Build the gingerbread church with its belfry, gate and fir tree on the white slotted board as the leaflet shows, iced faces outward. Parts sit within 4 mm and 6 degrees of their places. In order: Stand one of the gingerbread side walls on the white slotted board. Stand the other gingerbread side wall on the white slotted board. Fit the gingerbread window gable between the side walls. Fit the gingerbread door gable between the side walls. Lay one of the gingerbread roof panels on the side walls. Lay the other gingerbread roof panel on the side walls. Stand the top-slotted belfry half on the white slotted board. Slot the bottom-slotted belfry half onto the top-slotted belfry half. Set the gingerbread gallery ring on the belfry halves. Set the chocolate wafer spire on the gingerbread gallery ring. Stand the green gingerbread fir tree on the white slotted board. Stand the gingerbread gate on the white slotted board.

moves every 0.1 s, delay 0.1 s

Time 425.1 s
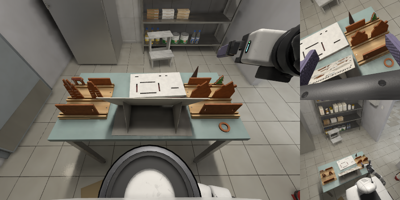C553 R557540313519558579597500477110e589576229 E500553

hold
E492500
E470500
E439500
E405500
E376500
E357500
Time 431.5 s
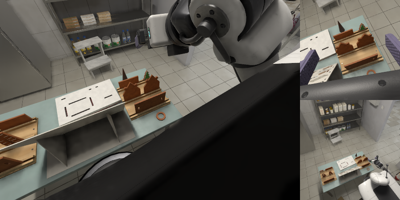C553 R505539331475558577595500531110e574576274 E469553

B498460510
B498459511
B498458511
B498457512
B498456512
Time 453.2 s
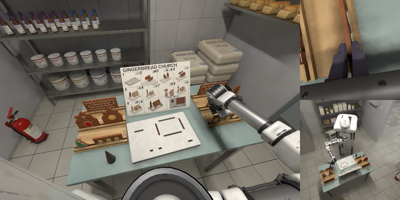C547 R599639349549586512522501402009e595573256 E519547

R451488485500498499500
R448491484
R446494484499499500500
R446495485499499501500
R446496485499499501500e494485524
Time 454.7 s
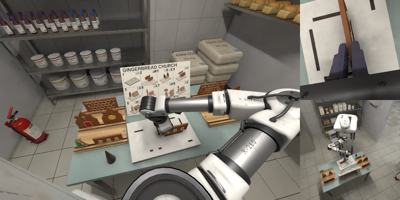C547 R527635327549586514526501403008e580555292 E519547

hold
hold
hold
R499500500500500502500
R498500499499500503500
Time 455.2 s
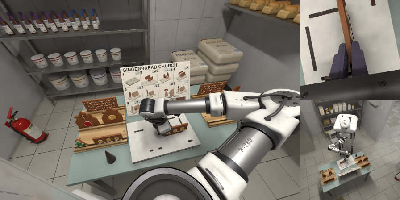C547 R526638327548587513526500404008e579557292 E519547

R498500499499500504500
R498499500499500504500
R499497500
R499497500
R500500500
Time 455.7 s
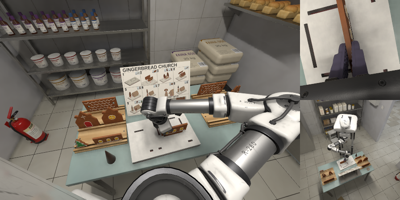C547 R525637327544589512526500404008e581557290 E519547

R500503500
R500505500
R500506500
R500507500
R500507500
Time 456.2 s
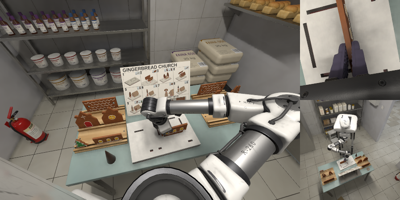C547 R525639327544589512526500403008e581558291 E519547

R500506500
R500507500
hold
hold
hold
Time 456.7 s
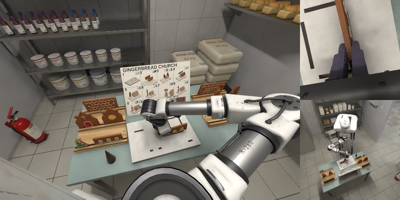C547 R525641327544589512526500403008e581559292 E519547

R501499500
R501496500
R500493500
R500491500
R500492500
R500495500
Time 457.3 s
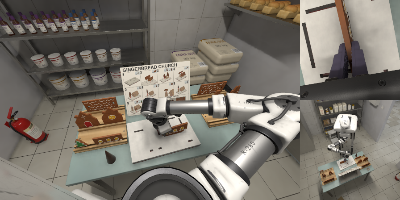C547 R525638326544589512526500403007e581558291 E519547

R500498500
hold
hold
R500499500500500501500
R500498500500500503500
R499498500499500504500
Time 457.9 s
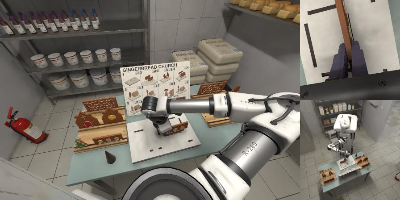C547 R525637327543589512526500403007e581557290 E519547

R499498500499500504500
R500498500499500504500
R500498500499500504500
R499498500499500504500
R499498500499500503500
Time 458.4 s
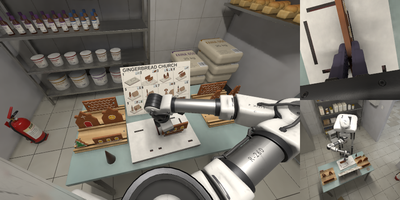C547 R525636326536593510526501403007e584558285 E519547

R500498500499500503500
R500498500499500504500
hold
hold
hold
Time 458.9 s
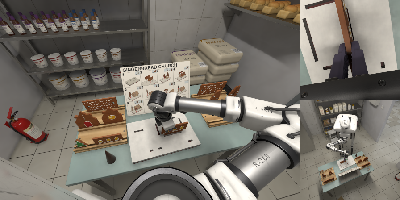C547 R525635327531595509526501404007e586559282 E519547

R500502500
R500504499
R499505499
R499506500
R500506500
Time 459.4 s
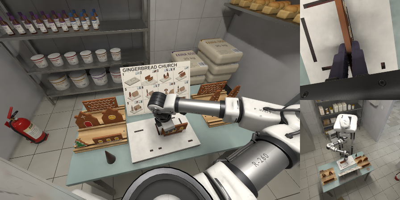C547 R525637326531595509526501404007e586560283 E519547

R500506500
R500505500
R500505500
R500506500
R500506500
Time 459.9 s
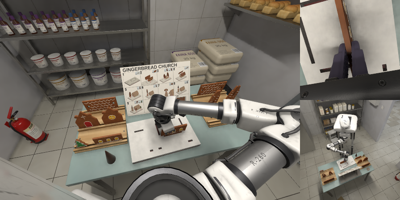C547 R525640326531595509526501404007e586561283 E519547

R500506500
R500505500
hold
hold
hold
R500501500499501500520
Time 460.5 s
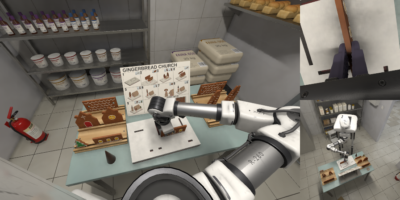C547 R525642326531595509526501404007e586562284 E519547

hold
R500501500500500500500
hold
hold
hold
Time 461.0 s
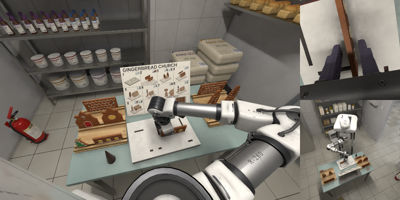C547 R525642326531595508526500403027e585563284 E519547

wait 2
R496489499500500500515
R490477499500499500500
R481470501500494500500
R473470504500488499500
R468473506501484499500
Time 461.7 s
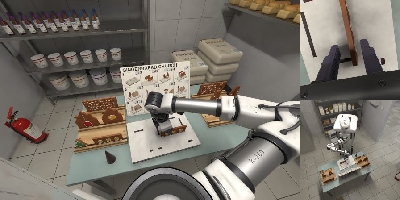C547 R521635326531595510529500404041e584559286 E519547

R466477507501481499500
R465480508501480499500
R465481508501480499500
R463481509502480500500
R462482509503480500500
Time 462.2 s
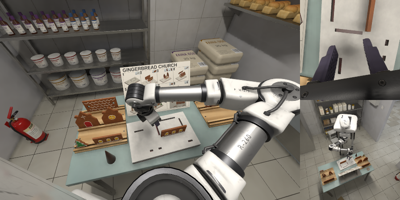C547 R503622330528594521559501419042e574552298 E519547

R461483509503481500500
R461483509503481500500
R460484509504481500500
R461486508504480500500
R462487508504480501500
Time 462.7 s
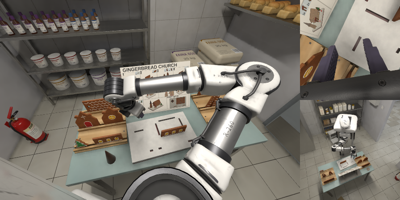C547 R480612334517592536585505448042e559547311 E519547

R463487508504481501500
R464489507505481501500
R465490506505481501500
R467492505505481501500
R469493504505480501500
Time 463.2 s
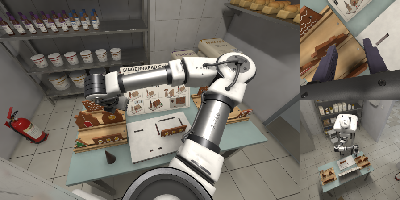C547 R463607338503589545597508477042e552546315 E519547

R472495503505480502500
R474496503506481502500
R477497502506481502500
R479499500505481502500
R481500499505481502500
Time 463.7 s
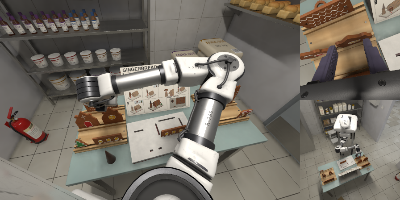C547 R448604339482584552598511517042e548548318 E519547

R484502498506481502500
R487503497506481502500
R490505496505481502500
R493506496505481502500
R495508495505481502500
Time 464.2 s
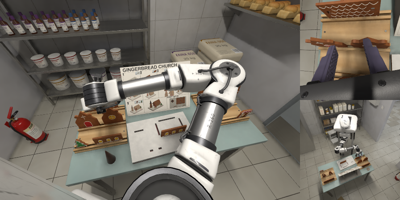C547 R441605338463578550588511547042e552553318 E519547

R498509493505481502500
R500510492504481502500
R503511491504480502500
R505511491504480502500
R507513490504481502500
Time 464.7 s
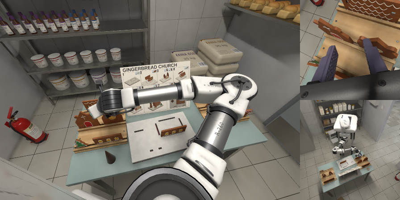C547 R440611334443572539563508577042e565562310 E519547

R509514489504481502500
R510514489503480502500
R512515488503480502500e519495478
R513515488503480502500e515491480
R513515488502480502500e513495483
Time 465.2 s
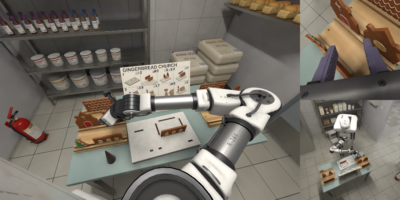C547 R445618328429568521532504595042e576563299 E519547

R513515489502481502500
R513515489502481502500
R513515488502480501500
R512515488501480501500
R510516488501481501500
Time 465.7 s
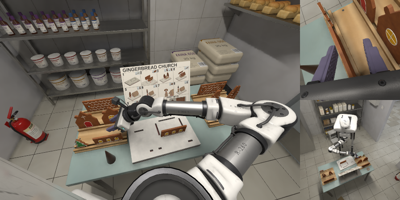C547 R452625323424565501502501600042e581571294 E519547

R507515489500484501500
R500514492500490501500
R494512495
R494507497
hold
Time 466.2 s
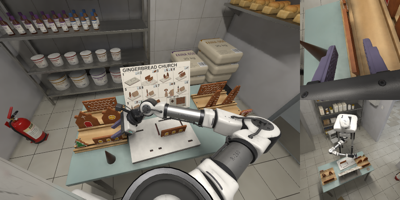C547 R453632318424563484480500598042e581585293 E519547

hold
R500500500
R499501500
R494506499
R489510497
R487512496500500499500
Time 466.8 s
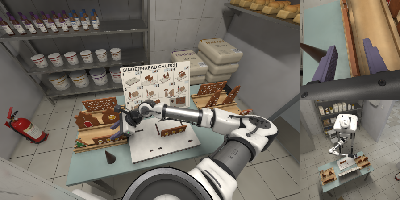C547 R451634317424563484480500598042e579585295 E519547

R487512496
R488511497
R489510498
R490509498
R491507498
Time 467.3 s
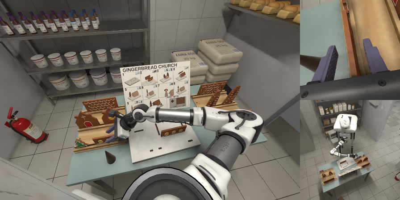C547 R445640316425564484480500598042e575585300 E519547

R495504499
hold
R500500500
R500500500500500500466
hold
hold
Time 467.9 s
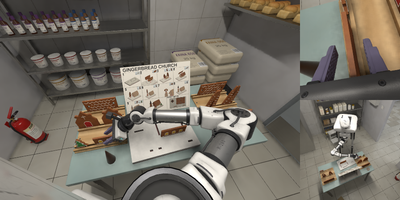C547 R443642315425564484480500598042e573586303 E519547

hold
hold
hold
hold
hold
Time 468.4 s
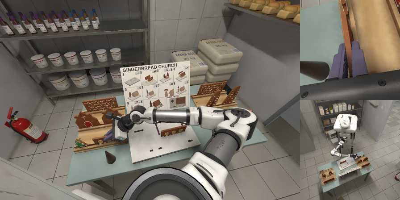C547 R443642315425564484480500598008e573586303 E519547

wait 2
R500488500
R501476501
R505472503499504500500
R509475506498508500500
R515480510497513500500
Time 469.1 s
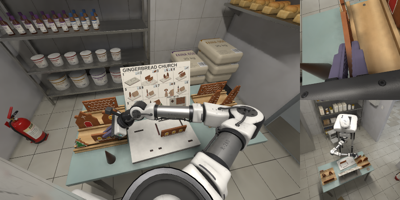C547 R444633316424564487483501599008e575582302 E519547

R519483513496517500500
R522486514495519500500
R523488514495519500500
R525490516495519499500
R526490517495519499500
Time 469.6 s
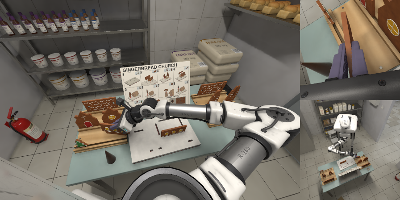C547 R455625323423564505514509599008e582570291 E519547

R528491517496519498500
R530492517496519498500
R531492517496519497500
R532492518496519497500
R532493518496519497500
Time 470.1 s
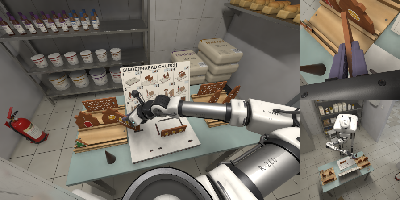C547 R470621332432568525547515587008e587555278 E519547

R532494518496520497500e502481480
R532494517497519496500e505496481
R533495517497519496500e506502483
R533496516497520496500e502495486
R532496516498520495500e503499489
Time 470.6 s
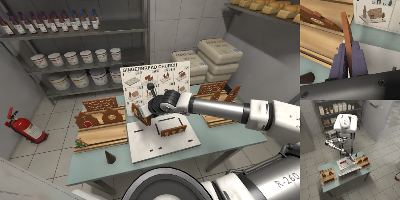C547 R487618341448574542575517564008e589549268 E519547

R530496515498519495500e504508493
R531496515498519496500e503505494
R530497514499519495500e499494498
R528498513499519495500e496489501
R526498512499519495500e495489505
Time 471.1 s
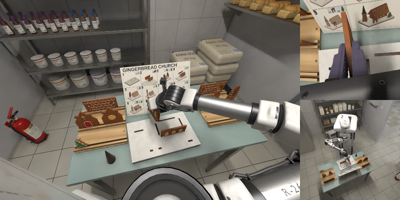C547 R503616349471579554593511534008e590549264 E519547

R525498511500519495500e498501507
R523499509500519495500e501511510
R522500508500520495500e499507513
R521500507501520495500
R519501506501519494500
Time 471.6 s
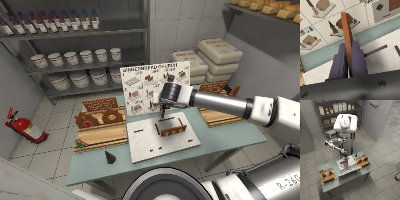C547 R516616355501581559600502496008e588549269 E519547

R517501505501519495500
R515501505502519495500
R513502503502519495500e494509523
R511503502502519495500e495516525
R510503501503520496500
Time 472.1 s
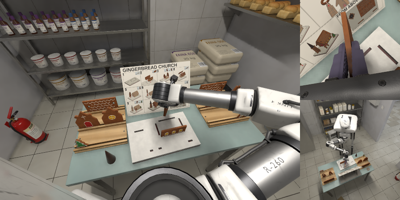C547 R524616357525578557594495466008e585548277 E519547

R508504500503520496500
R506504499503519496500
R505505498503519496500
R504506497504519497500e481495526
R503506497504519497500e481496525
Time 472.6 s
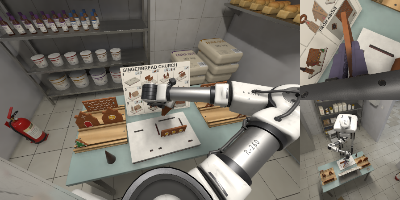C547 R527619357549573548575492435008e579552291 E519547

R502506497504520497500e482503525
R500508495504520498500e481502524
R500508495504519498500e479495522
R499509495504519498500e477492521
R498513495504519499500e478496520
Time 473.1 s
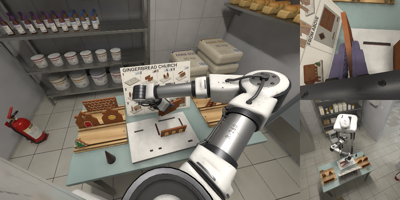C547 R528623354566567533548495412008e569551303 E519547

R497517495504518499500e482505519
R498523496503513499500e482504517
R499526497502507500500e485503513
R500517499
hold
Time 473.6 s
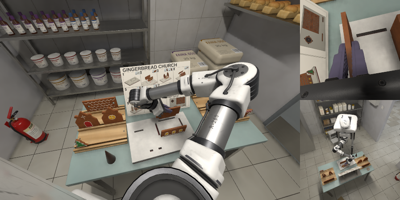C547 R528633352573565520526500403008e559551312 E519547

hold
hold
hold
R499502500
R499504500
R500508500499500499500
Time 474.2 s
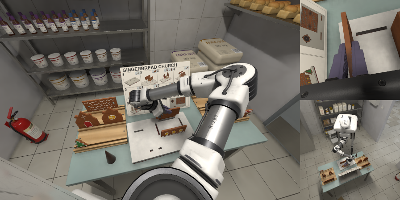C547 R527634352573565520526500404008e559552313 E519547

R500510500
R500509500500500500500
R500507500
R500506499
R500506500
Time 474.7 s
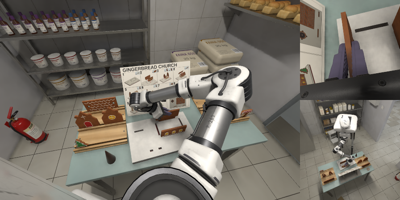C547 R527638352573565520526500404008e558555314 E519547

R500505500
R500505500
R500505500
R500505500
R500503500
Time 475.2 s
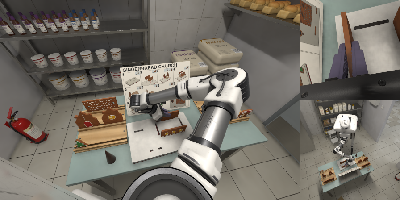C547 R527641352573565520526500404008e558556315 E519547

hold
hold
R500500500500500500522
hold
hold
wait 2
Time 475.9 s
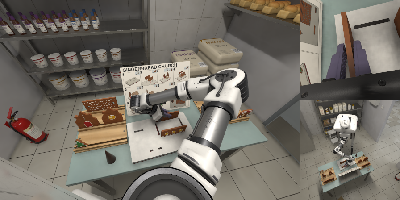C547 R527642352573565520526500404020e558557315 E519547

hold
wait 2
R490492497500500500512
R478482495
R467473494e477481510
R461468496e467473512
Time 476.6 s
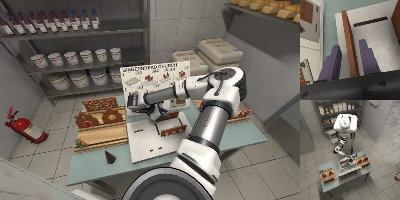C547 R523639351573565520526500404030e555556316 E519547

R456467499e464478513
R454469503
R453471506e461485512
R453472508e456479509
R452473509e456483508
